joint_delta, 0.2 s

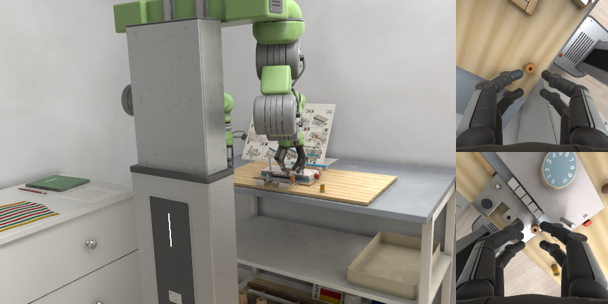R joints -22 -35 96 42 45 -123 105, 438 -40 75, 5 6 -100, 78 -63 0, 25, tips 18 -20 146, 18 21 147, -18 21 146, -18 -21 147. L joints 5 -53 94 63 48 -131 73, 391 223 63, 0 0 -100, -87 -50 0, 29, tips 18 23 147, 18 -22 147, -18 -22 146, -18 22 147. Torso joints 692. Base. Camera -973 -782 485, 79 58 -21, 58 -81 -5

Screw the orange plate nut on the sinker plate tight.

R485566501421519425629501t500500500i500500500m500500500r500500500 L500500500500500500500501t500500500i500500500m500500500r500500500 B500500500
